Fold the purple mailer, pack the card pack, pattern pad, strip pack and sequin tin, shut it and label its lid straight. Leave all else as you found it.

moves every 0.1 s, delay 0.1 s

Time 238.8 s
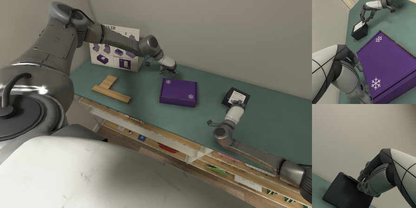C558 R619656345555547569529412537000t517542634i524557635m507558636r489555632e626609239 L520640391505599513402502519021t515476623i517423624m507453580r489457572e427550356 E524557

Rt501515494
Rt501515495
Rt501515495
R500499499t501515495i498494498
R500496500t501515494
R501491502t501515494
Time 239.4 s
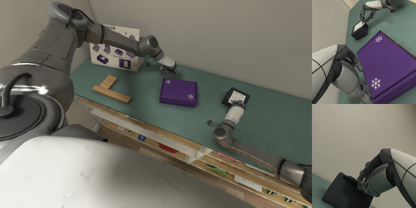C558 R619655345555547569529411537000t517543634i525557635m506557636r489555631e626609239 L520640391505599513402502519021t515476623i517423624m507453580r489457572e427550356 E524557

R504484504t501516494i499493497
R505479506t501515494m500494497
R506474508t500514495
R507470508t500514495r499500500e510484505
R507466507499500501500t500513495r500501500e512480505
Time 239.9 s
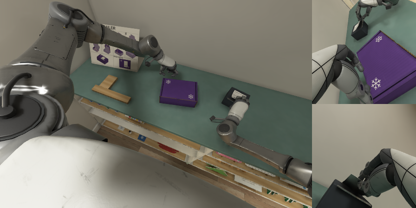C558 R622645348555547569529412537000t518545633i524557635m507556635r489552630e631603239 L520640391505599513402502519021t515476623i517423624m507453580r489457572e427550356 E524557

R504466507t500513495e511482504
R491470509499498501500t500513495e506487507
R476476511498495501500t500513495e501492512
R463485512499493501500t499513495e494500516
R455495512499492500500t499513495e488507518
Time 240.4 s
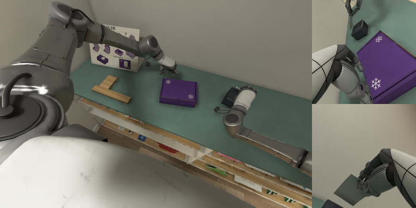C558 R618630353551550570530413540000t518545633i524557635m507556635r489553630e634597242 L520640391505599513402502519021t515476623i517423624m507453580r489457572e427550356 E524557

R452498512499492500500t499513495e485508520
R452498511500492500500t499513495e485507521
R452498511500491501500t499513495e484507520
R452499511499491501500t499513495e483507520
R453498511499491500500t499513495m499494497e482506521
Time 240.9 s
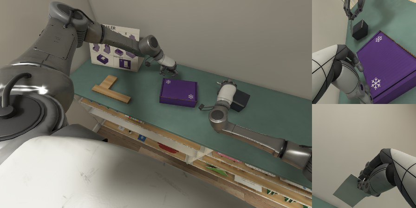C558 R592629360540551576524414546000t518545633i524557635m507556635r489553630e627601252 L520640391505599513402502519021t515476623i517423624m507453580r489457572e427550356 E524557

R453498511499491500500t499513495e481505522
R452498511499491501500t499513495e480505522
R452498511499491501500t499513495e479504522
R453498511499492501500t498513495e478504521
R454498511499492501500t498513495e477503521
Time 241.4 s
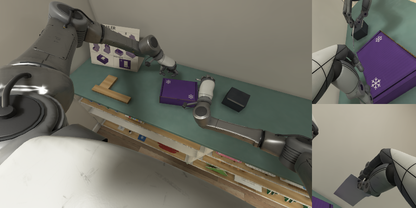C558 R565629368527553580516415551000t518545633i524557635m506556635r489553630e616604263 L520640391505599513402502519021t515476623i517423624m507453580r489457572e427550356 E524557

R456501510499492500500t498513495e478502519
R462506508499493500500t498513495e479503516
R477512503499495501500t498513495m500493497
R493517497499498501500t498513495
R500518492t498513495
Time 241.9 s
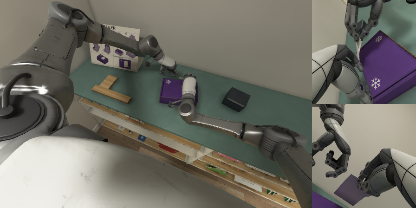C558 R544632373516555582510416554000t518545633i524557635m506556635r489553630e606606272 L521640391505599513402502519021t515476623i517423624m507453580r489457572e428550356 E524557

R500515490t497513495
R499514489t497513495
R499514490t497513495e498504497
R499514491t497513495
R500514493t497513495
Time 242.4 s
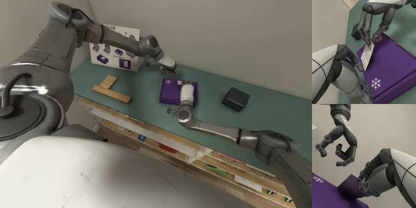C558 R543641369516555582510417554000t518545634i524557635m506556635r489553630e604611269 L520640391505599513402502519021t515476623i517423624m507453580r489457572e427550356 E524557

R500514493t497513495
R499512493t497513495
R500507495t497513495m500493496
Rt497513495
Rt496513495
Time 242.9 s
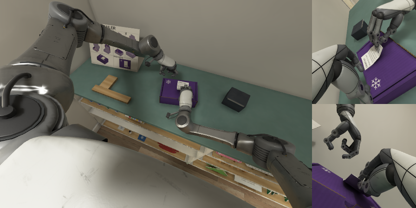C558 R543648366516555582510417554000t518545634i524557635m506556635r489553630e602614267 L520640391505599513402502519021t515476623i517423624m507453580r489457572e427550356 E524557

R500499499t496513495
R500499498t496513495 L503499498
R499499496499497498500t496513495 L518502495
R499499495499495496500t496513495 L533506493
R501499496500496497500t496513495 L541508492500499500500
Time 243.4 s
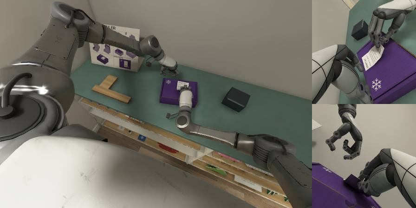C558 R542648366515556582508417555000t518544634i524557635m507556635r489553630e603613266 L524641390505599513402502519021t515476623i517423624m507453580r489457572e431551356 E524557

Rt496513495 L540509492
Rt496513495 L535511492
Rt496512495 L528514493
Rt496513495 L520517495
Rt496513495 L512517496
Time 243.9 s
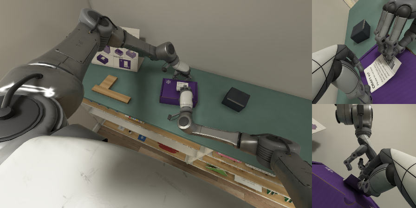C558 R542648365514556582504417556000t518544634i524557635m507555635r489553630e604612266 L543648387504599512402502518021t515476623i517423624m507453580r489457572e447556358 E524557

Rt496513495 L505510497
Rt496513495i499494497 L501503498
Rt495513495
Rt495513495i499494498
Rt495512495
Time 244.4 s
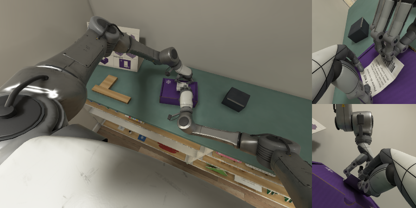C558 R542648365514556582504417556000t518544633i525557635m507555635r489553630e604612266 L546653386505599513402502518021t515476623i517423624m507453580r489457572e451561357 E524557

Rt495512495
R500499498t495513495
Rt495513495
Rt495513495
Rt495513495
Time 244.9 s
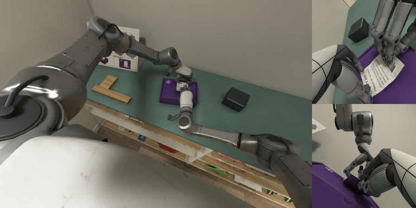C558 R542648365514556582504417556000t518544633i525557635m507555635r489553630e604612266 L546653386505599513402502518021t515476623i517423624m507453580r489457572e451561357 E524557

Rt495513495
Rt495513495
Rt495513495 L500500499
Rt495513496 L500503499
Rt495512496m499493496 L500505498
Rt495512496 L500506498
Rt494512495 L500506498
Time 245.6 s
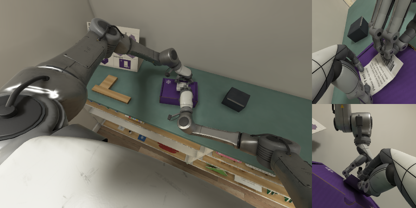C558 R542648365514556582504417556000t518544634i525557635m507555635r489553630e604612266 L546655386505599513402502518021t515476623i517423624m507453580r489457572e451562357 E524557

Rt494512495 L500507498
Rt494512495 L500508498t500499500
Rt494513495
Rt494513495
Rt494513495 Lt500498501
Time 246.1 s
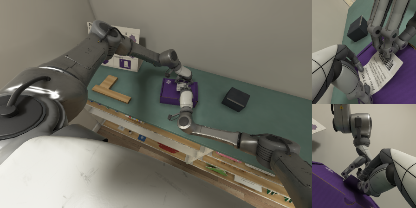C558 R542648366514556582504417556000t518544634i525557635m506555635r489553630e604612267 L547656387505599513402503518022t515476621i517424623m507453580r489457572e452564357 E524557

Rt494513495 Li500502500m500500499r500500499
Rt497507498i500497499m500496498 Lt500495500i500505499m500500497r500500497
R500499499t500499500i500499500m500499500 Lt500494500m500500496
R499499499i500501500m500501500r500501500 Lt500495500r500500497
Lt500496501i500501500m500500497r500500497
R499499499t500500499i500502500m500502500r500502500 Lt500498501i500499501m500500497r500500497
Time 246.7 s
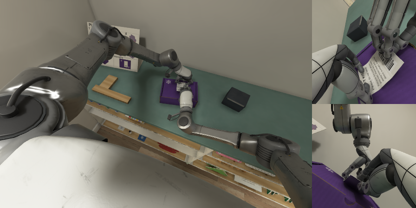C558 R542648365514556582504417556000t517542634i525557635m507556635r489553630e604612267 L547656387505599513402502518017t516473620i518428622m507453576r489457568e452564357 E524557

Rt500499500i500502500m500502500r500502500 Lt500499501m500500497r500499497
Rt499495500i500505500m500505500r500506500 Lt500500501i500498501
Rt498490500i500509500m500510500r500512501 Lm500500501r500499500
Rt498488500i500509500m500510500r500513501 Li499497502m500500502r500500502
Rt498490500 Lt499501502m500500503r500500503
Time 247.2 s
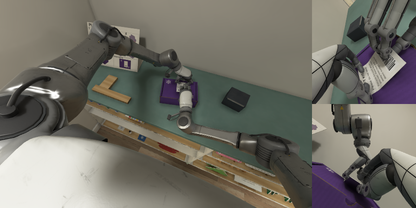C558 R541648366514556582504417556014t516535634i525565635m507564635r489563630e604612267 L547656387505599513402502518017t516473620i518427622m507453574r489456565e452564357 E524557

Rt499493500 Lm500500503r500501503
hold
Rt500498500 Lm500500502r500500502
Rt500500499
Rt500501500 Lr500500501
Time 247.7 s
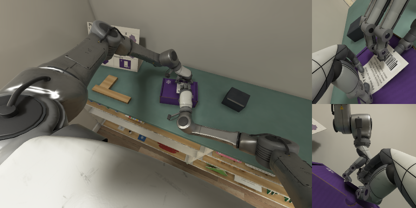C558 R541648366514555582504417555026t515527634i525569635m507569635r489569631e604612267 L547656387505599513402503518016t516473621i518427622m507453578r489456569e452564357 E524557

R501499498t500502500 Lm500500501
Li499497501
Rt500502500
Rt500502500
R500499498
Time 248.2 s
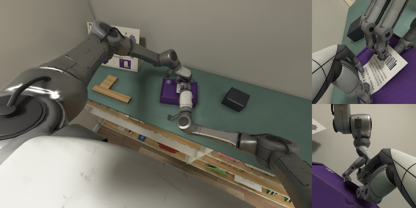C558 R542648365514555582504417555023t515530634i525569635m507569635r489569631e604612267 L547656387505599513402503518016t516472621i518427622m507453579r489456570e452564357 E524557

R500499496t500502500
R500500495e502498501
R499499494t500501500
R499498492
R499498491
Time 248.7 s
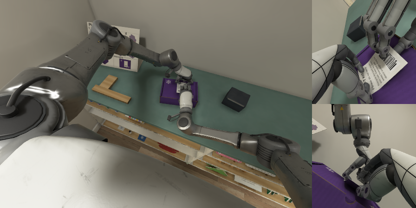C558 R542648364514555582504417555021t515532634i525569635m507569635r489569631e604612267 L547656386505599513402502518016t516472621i518427622m507453579r489456570e452564357 E524557

R498498491
R498498491
R498499490
R499500493
R499500493
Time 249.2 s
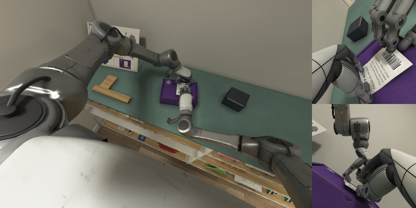C558 R541648360514556582504417556021t516532634i525569635m507569635r489569631e605613266 L547656387505599513402502518016t516472621i518426622m507453579r489456570e452564358 E524557

R499500492
R499499493
hold
hold
hold
hold
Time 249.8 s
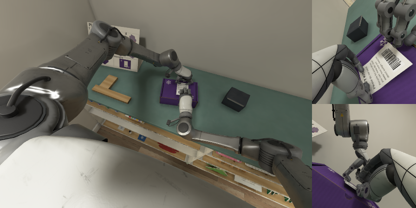C558 R540648358514556582504417556021t516532634i525569635m507569635r489569631e606614264 L547656387505599513402502518016t516472621i518426622m507453579r489456570e452564358 E524557

hold
R501501501
hold
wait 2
R505493486t499496500i500504500m500504500r500505500e510496495
R510486473t499493500i500508500m500508500r500508500e520494487 L499505498
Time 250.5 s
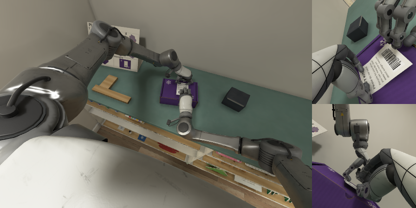C558 R540648358514556582504417556021t516532634i525569635m507569635r489569631e606614264 L547656387505599513402502518016t516472621i518426622m507453579r489456570e452564358 E524557

R515484469t498490500i500510500m500510500r500511500e524493483 L498505490
R521484470t498490500i500511500m500511500r500511500e526490481 L496504481
R529483474500500500500t498489500i500511500m500511500r500511500e531485479 L495504476500500500500
R536483477t499491500i500509500m500509500r500509500e534480478 L494503476
R540483480e534476477 L495503475
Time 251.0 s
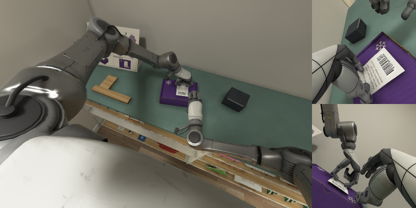C558 R550640343513556582504417556048t513519634i525583635m507583635r489584631e619609254 L546656381505599513402503518017t516473621i517425622m507453579r489456570e450561358 E524557

R541484481e533474475 L495504476
R540484481e531472474 L495504476
R536485482e527473475 L495504476
R522491489e515483485 L495504476
R507497496 L495504477
